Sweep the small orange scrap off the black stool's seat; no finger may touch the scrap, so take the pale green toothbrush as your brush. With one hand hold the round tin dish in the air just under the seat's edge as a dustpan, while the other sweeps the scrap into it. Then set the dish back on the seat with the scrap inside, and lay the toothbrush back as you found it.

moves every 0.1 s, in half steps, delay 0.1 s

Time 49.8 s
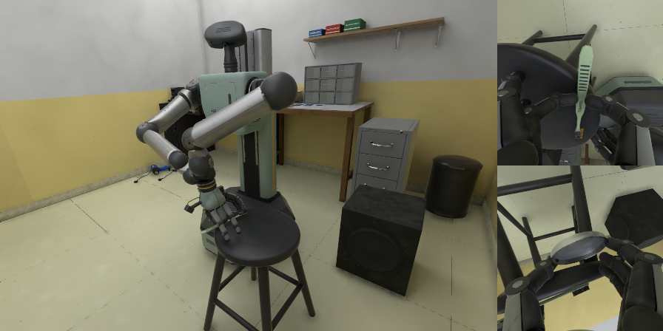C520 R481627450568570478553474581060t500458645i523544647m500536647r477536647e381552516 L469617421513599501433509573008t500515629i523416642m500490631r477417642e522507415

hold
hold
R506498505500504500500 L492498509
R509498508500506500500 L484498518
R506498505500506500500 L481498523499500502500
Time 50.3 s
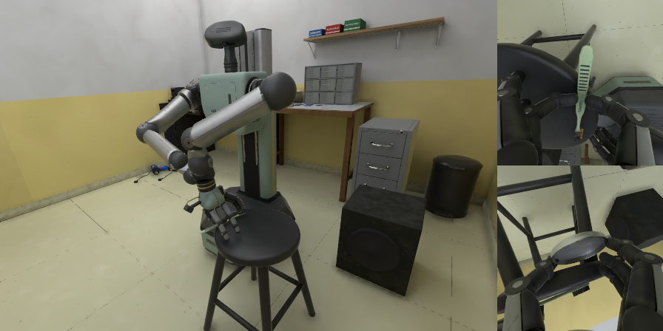C520 R482627450567570477555474580060t500458645i523544647m500536647r477536647e381553516 L468617422513599501433508573008t500515629i523416642m500490631r477416642e520508415

L482496521
L482498521
R500498503 L484498518
L491498513
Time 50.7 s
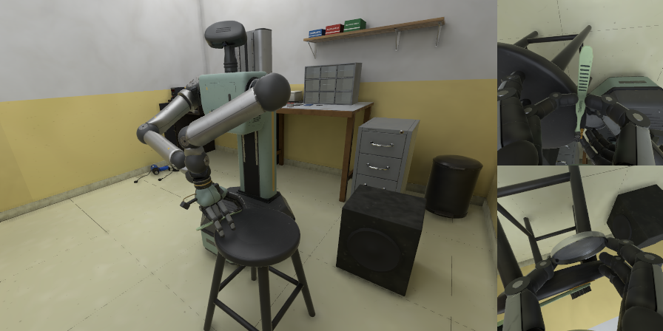C520 R482626450567570475556474579060t500458645i523544647m500536647r477536647e380554517 L464617427513599500432508573008t500515629i523416642m500490631r477416642e516508415

L498498506
hold
hold
L511490491
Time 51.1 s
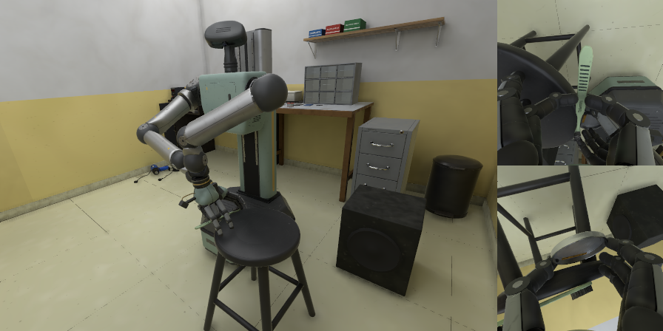C520 R482626451567570475556474579060t500458645i523544647m500536647r477536647e380554517 L463617428513599501432508573008t500515629i523416642m500490631r477416642e516508415

L521478478
L531464473500496500500
R499498504 L537456479500486500500
R490498518 L549466489501468498500e553482503
